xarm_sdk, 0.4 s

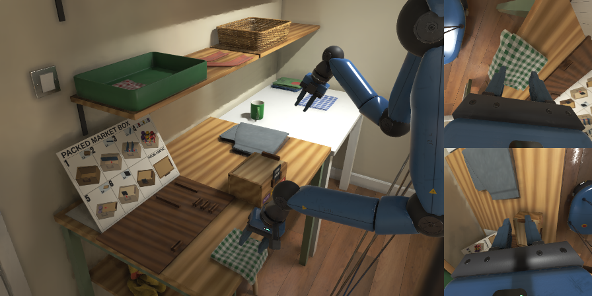R 463 -363 296, 40 0 -91, -91 0 -40, 30. L 386 209 76, 39 2 -92, 85 37 37, 50. Base. Camera 72 910 815, 45 -75 -48, -86 -51 0
right.set_servo_cartesian([462.5, -363.2, 295.7, -156.2, 0.1, -89.6])
right.set_gripper_position(270)
left.set_servo_cartesian([385.9, 208.9, 75.5, 157.9, 7.4, 110.3])
left.set_gripper_position(450)
base.move(0.0, 0.0, 0.0)

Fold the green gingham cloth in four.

right.set_servo_cartesian([462.6, -363.2, 295.7, -156.3, 0.2, -89.6])
left.set_servo_cartesian([401.7, 206.3, 74.6, 167.3, 8.0, 125.4])
base.move(0.2, 0.1, 0.0)
